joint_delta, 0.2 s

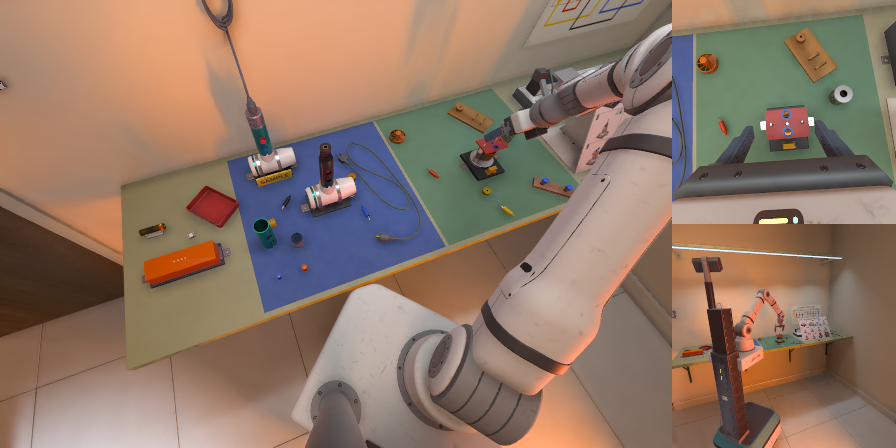R joints 3 42 90 36 35 -78, 721 38 143, 30 32 -90, 74 -68 0, 87. Torso joints 528. Base. Head 28 63. Camera -20 180 739, 40 21 -89, 47 -88 0

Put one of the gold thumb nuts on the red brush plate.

R490483548322508666460 B500500500
